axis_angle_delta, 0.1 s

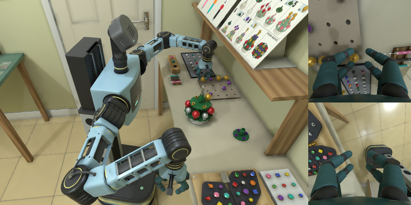R 337 -420 938, 0 0 -100, -100 2 0, 32, tips 19 -24 131, 19 24 131, -19 23 131, -19 -24 131. L 457 391 859, -3 14 -99, -99 -16 1, 25, tips 18 21 131, 19 -20 131, -19 -20 131, -19 20 131. Base. Camera 340 -765 1601, -13 74 -65, 99 17 0

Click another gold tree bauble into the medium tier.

right position: 0.0 0.0 0.0; gripper: 3.1; thumb: 0.0 0.1 0.0; index: 0.0 0.0 0.0; middle: 0.0 0.0 0.0; ring: 0.0 0.0 0.0
left position: 1.1 3.3 -0.7; rotation: 0.23 -0.03 -0.97 7.8; gripper: 2.5; thumb: 0.0 0.0 0.0; index: 0.0 0.0 0.0; middle: 0.0 0.0 0.0; ring: 0.0 0.0 0.0
base: 0.0 0.0 0.0
